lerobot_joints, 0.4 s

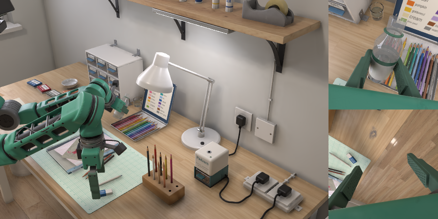R joints 2 -2 96 24 107 163 104, 502 -256 220, 0 0 -100, 0 -100 0, 104. L joints 3 -19 53 75 -5 -102 -107, 515 406 77, 32 61 -73, 78 -60 -16, 45. Torso joints 351. Base. Camera 693 -1122 956, 1 86 -50, 100 -3 -3
{"right_j1.pos": 2.3, "right_j2.pos": -2.5, "right_j3.pos": 96.3, "right_j4.pos": 23.9, "right_j5.pos": 106.8, "right_j6.pos": 162.8, "right_j7.pos": 104.5, "right_grip.pos": 100, "left_j1.pos": 3.1, "left_j2.pos": -18.9, "left_j3.pos": 53.1, "left_j4.pos": 74.8, "left_j5.pos": -4.6, "left_j6.pos": -101.7, "left_j7.pos": -107.2, "left_grip.pos": 43, "t1.pos": 351.0, "forward.pos": 0.0, "left.pos": 0.0, "turn_left.pos": 0.0}

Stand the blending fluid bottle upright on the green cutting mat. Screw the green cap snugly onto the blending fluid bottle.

{"right_j1.pos": 2.3, "right_j2.pos": -2.5, "right_j3.pos": 96.2, "right_j4.pos": 24.1, "right_j5.pos": 106.8, "right_j6.pos": 162.8, "right_j7.pos": 104.5, "right_grip.pos": 100, "left_j1.pos": -11.6, "left_j2.pos": -24.0, "left_j3.pos": 50.8, "left_j4.pos": 79.8, "left_j5.pos": -18.9, "left_j6.pos": -96.2, "left_j7.pos": -95.8, "left_grip.pos": 41, "t1.pos": 351.0, "forward.pos": 0.1, "left.pos": 0.0, "turn_left.pos": 0.0}
